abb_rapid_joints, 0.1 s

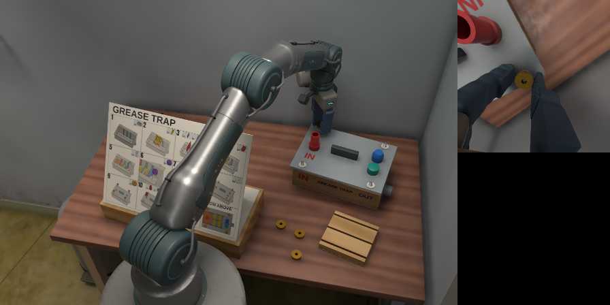R joints 48 54 64 0 62 35, 499 -526 139, 0 0 -100, 99 12 0, 33. Torso joints 248. Base. Camera -573 -78 1197, 69 -10 -72, -20 -98 -6
MoveAbsJ [48.2,53.9,64.2,-0.2,61.7,35.0], vmax, fine, tool0;
g_MoveTo 33.1;
Set_torso [248.4];
Set_base [0.0,0.0,0.0];

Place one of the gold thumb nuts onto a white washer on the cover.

MoveAbsJ [48.3,53.9,64.3,0.3,61.4,33.1], vmax, fine, tool0;
g_MoveTo 42.1;
